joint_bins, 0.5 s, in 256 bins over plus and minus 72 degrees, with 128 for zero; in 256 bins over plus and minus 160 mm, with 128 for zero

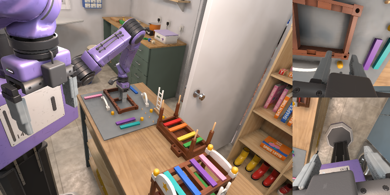R joints 153 31 75 97 97 130 -162, 348 -90 544, 0 0 -100, 0 -100 0, 94. L joints 145 45 -84 114 73 -51 -67, 52 592 96, 10 -12 -99, 86 -49 15, 40. Torso joints 806. Base. Camera 644 -273 793, -37 76 -54, 87 49 10

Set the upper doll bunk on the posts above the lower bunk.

128 128 128 128 128 128 128 255 125 148 121 104 131 130 124 108 128 128 128 128
